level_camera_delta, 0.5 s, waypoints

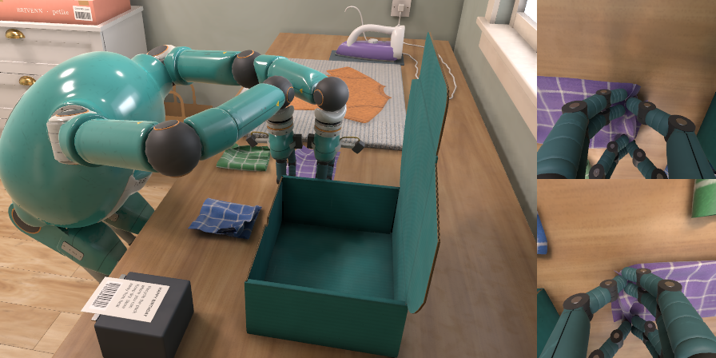R 40 601 950, 10 99 4, 21 -6 98, 0, tips 0 -8 145, 12 2 146, -12 4 147. L 124 598 935, -2 100 6, -22 5 -97, 0, tips 0 8 142, 12 -7 144, -12 -9 144. Base. Camera 1382, 0 53 85, 100 0 0

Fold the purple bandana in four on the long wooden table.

R500501500500500500500t500531480i500477486m500475486 L500494499500500500528t500514504i500485502m500487503 B500500500
